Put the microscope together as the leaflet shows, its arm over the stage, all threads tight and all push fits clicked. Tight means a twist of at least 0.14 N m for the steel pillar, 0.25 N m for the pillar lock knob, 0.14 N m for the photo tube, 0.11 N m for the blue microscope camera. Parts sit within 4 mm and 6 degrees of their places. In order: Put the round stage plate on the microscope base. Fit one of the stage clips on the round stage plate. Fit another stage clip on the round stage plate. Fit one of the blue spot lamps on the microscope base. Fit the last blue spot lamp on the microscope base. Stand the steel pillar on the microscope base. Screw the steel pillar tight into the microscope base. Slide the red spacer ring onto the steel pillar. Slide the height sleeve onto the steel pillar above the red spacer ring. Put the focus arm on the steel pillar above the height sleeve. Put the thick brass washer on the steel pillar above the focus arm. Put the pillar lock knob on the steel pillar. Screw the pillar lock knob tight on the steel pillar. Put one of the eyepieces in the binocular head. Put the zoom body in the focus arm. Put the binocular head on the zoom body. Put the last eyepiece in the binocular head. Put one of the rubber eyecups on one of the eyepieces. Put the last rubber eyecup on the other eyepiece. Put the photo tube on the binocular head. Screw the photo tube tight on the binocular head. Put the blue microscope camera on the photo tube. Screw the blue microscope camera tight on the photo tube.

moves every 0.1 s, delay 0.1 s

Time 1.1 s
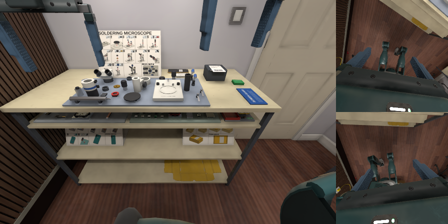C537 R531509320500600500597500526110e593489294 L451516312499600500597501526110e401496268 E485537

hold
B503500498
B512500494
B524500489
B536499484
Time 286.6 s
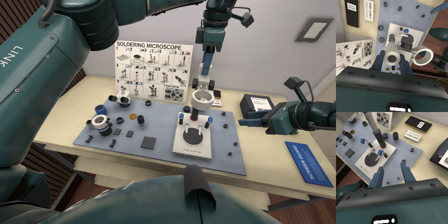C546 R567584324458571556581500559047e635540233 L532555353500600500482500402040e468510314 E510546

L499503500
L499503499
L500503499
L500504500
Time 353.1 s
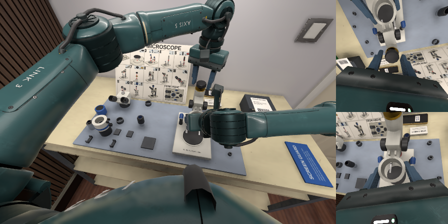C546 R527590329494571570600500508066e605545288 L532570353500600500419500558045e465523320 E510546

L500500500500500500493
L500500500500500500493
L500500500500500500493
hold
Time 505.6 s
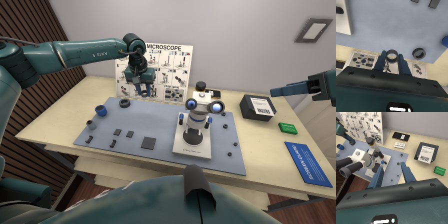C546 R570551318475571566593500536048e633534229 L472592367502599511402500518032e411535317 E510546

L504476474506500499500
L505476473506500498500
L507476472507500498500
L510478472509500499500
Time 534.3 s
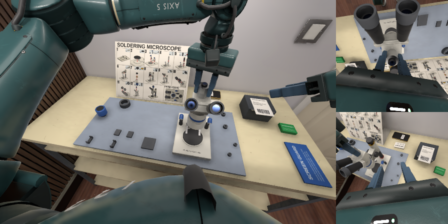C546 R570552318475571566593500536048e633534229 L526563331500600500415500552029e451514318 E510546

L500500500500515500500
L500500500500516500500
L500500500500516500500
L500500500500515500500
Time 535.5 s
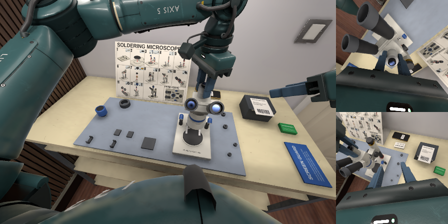C546 R570552318475571566593500536048e633534229 L526563331500600500468500595029e452517320 E510546

L500500500500515500500
L500500500500516499500
L500500500500516499500
L500500500500512500500
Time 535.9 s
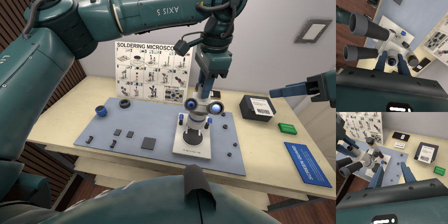C546 R570552318475571566593500536048e633534229 L525563330500600500491500600029e451518320 E510546

hold
hold
hold
L500500500500509500500
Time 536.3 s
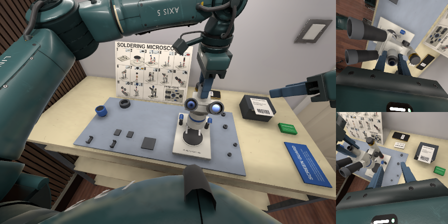C546 R570552318475571566593500536048e633534229 L525563330500600500499500600029e452518320 E510546

L500500500500524500500
L500500500500535500500
L500500500500538500500
L500500500500538500500
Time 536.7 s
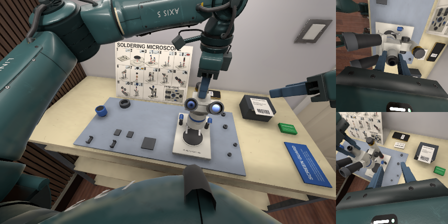C546 R570552318475571566593500536048e633534229 L525563330500600500536500593029e452519320 E510546

L500500500500539500500
L500500500500539500500
L500500500500539500500
L500500500500539500500
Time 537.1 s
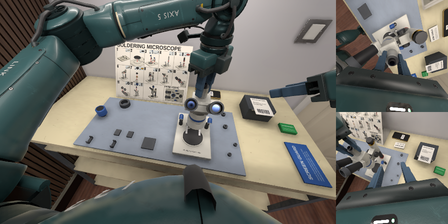C546 R570552318475571566593500536048e633534229 L525563330499600500581500558029e452522321 E510546

L500500500500539500500
L500500500500538500500
L500500500500538500500
L500500500500539500500
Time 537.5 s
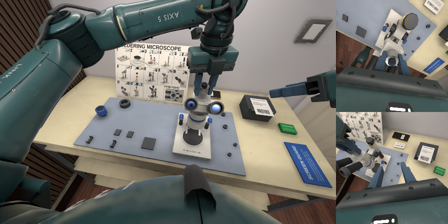C546 R570552318475571566593500536048e633534229 L525563331499600501600500504029e452523321 E510546

L500500500500539500500
L500500500500539500500
L500500500500539500500
L500500500500539500500
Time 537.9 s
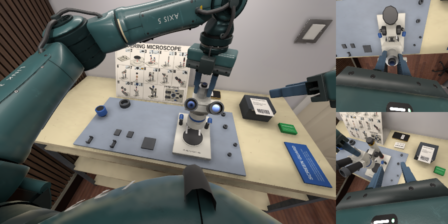C546 R570552318475571566593500536048e633534229 L525563331500600501586501448029e452525322 E510546

L500500500500539500500
L500500500500530500500
L500500500499514500500
hold
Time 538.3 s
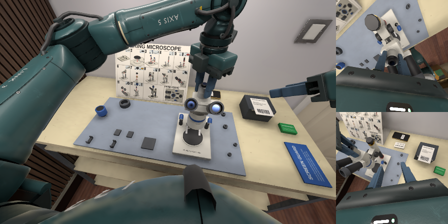C546 R570552318475571566593500536048e633534229 L525563331500600501552501414029e453526322 E510546

hold
L500500500500500500516
hold
hold
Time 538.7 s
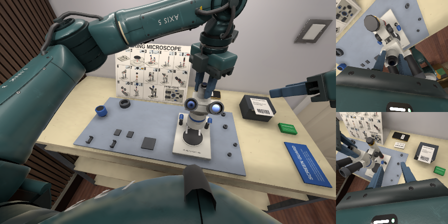C546 R570552318475571566593500536048e633534229 L525563331500600501551501414038e453526322 E510546

hold
hold
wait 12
L500500500500493500500
L500500500500481500500
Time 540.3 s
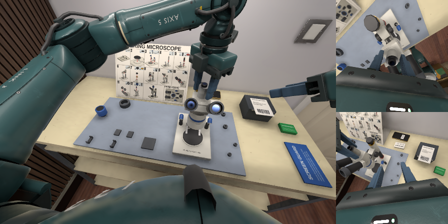C546 R570552318475571566593500536048e633534229 L525563331500600501551501414045e453526322 E510546

L500500500500472500500
L500500500500469500500
L500500500500469500500
L500500501500469500500
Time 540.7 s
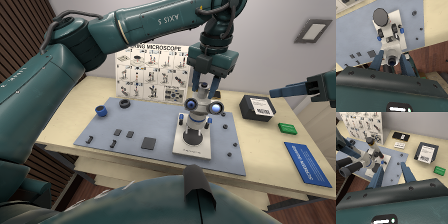C546 R570552318475571566593500536048e633534229 L525563331500600501578501438045e453526322 E510546

L500500501500469500500
L500500500500469500500
L500500499500469500500
L500500500499470500500
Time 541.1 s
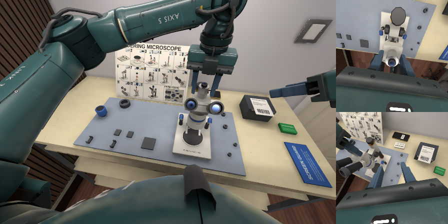C546 R570552318475571566593500536048e633534229 L525563331499600501598501480045e453525321 E510546

L500500500499470500500
L500500500500469500500
L500500500500469500500
L500500500500469500500
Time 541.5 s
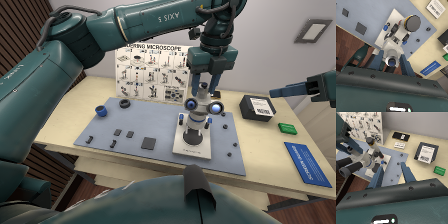C546 R570552318475571566593500536048e633534229 L525563331499600500597501526045e453524321 E510546

L500500500500469500500
L500500500500469500500
L500499500500469500500
L500500500500469500500
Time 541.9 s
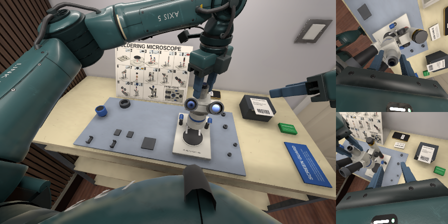C546 R570552318475571566593500536048e633534229 L525563331499600499575501567045e452523321 E510546

L500500500500469500500
L500500500500470500500
L500500500500470500500
L500500500500469500500
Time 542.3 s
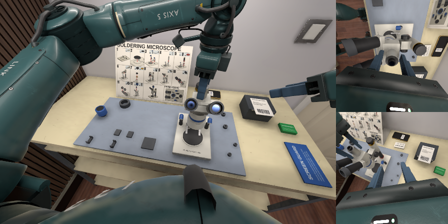C546 R570552318475571566593500536048e633534229 L525563331500600499537501593045e452521321 E510546

L500500500500469500500
L500500500500469500500
L500500500500469500500
L501500500500469500500
